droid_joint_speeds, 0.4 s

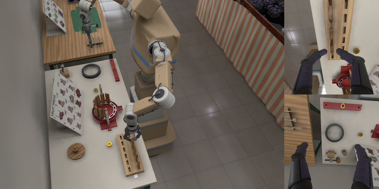R joints 119 45 -128 106 -68 14 57, 380 -349 314, 0 0 -100, 0 100 0, 126, tips 0 -74 146, 0 74 147. L joints 91 77 -124 100 -57 -5 -69, 271 509 159, -1 0 -100, 100 -1 -1, 24, tips 0 21 146, 0 -20 147. Torso joints 658. Base. Camera 456 1266 1537, -20 -61 -77, -96 29 1

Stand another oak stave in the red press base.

[0.00, 0.00, 0.00, 0.00, 0.00, 0.00, 0.00, 0.00, 0.000, 0.000, 0.000, 0.000, 0.000, 0.000, 0.00, -0.01, 0.00, 0.01, -0.01, 0.00, 0.02, 0.81, 0.000, 0.000, 0.000, 0.000, 0.000, 0.000, 0.000, 0.000, 0.000, 0.000]
